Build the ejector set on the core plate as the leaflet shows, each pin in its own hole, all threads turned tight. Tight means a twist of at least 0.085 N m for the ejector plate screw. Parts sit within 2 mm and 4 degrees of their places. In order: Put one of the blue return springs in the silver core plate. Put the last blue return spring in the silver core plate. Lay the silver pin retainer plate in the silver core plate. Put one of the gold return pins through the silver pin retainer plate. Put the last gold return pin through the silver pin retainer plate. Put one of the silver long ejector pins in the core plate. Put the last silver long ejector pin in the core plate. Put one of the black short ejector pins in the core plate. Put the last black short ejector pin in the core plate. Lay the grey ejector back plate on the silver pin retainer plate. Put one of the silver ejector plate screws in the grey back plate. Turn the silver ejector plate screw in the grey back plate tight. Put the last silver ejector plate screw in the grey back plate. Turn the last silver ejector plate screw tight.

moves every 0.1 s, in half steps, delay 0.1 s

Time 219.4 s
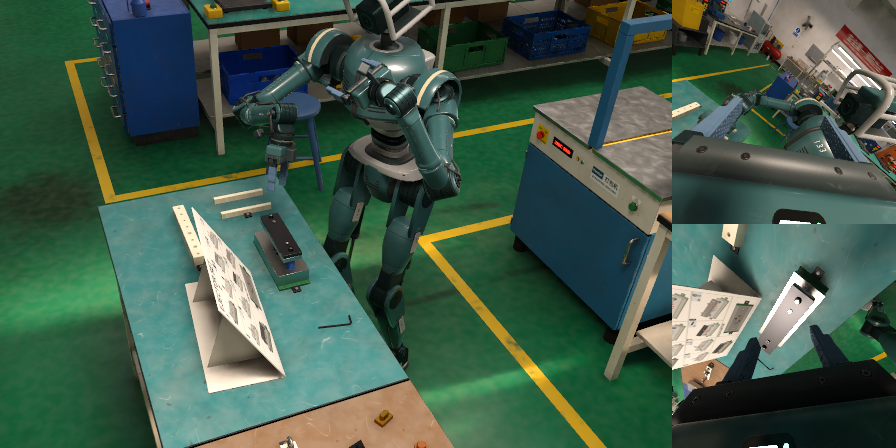C536 R469787689490595470535531588070e444765766 L516690673444511582573459555110e581749643

hold
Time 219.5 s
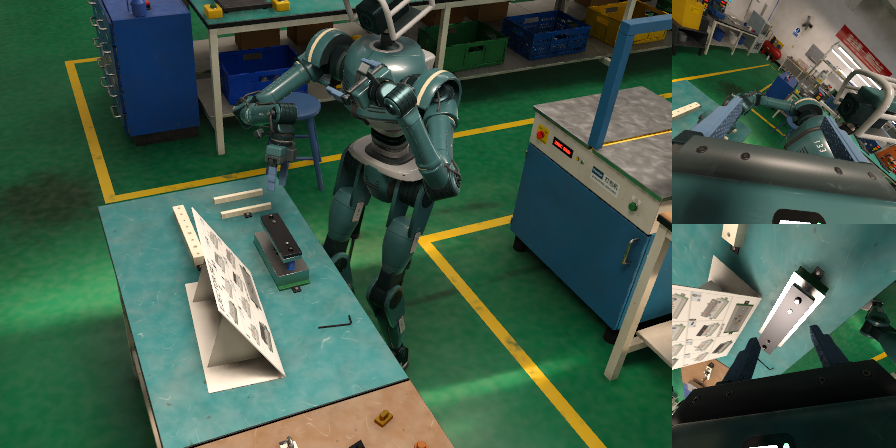C536 R469787689490595470535531588070e444765766 L516690673444511582573459555110e581749643

done
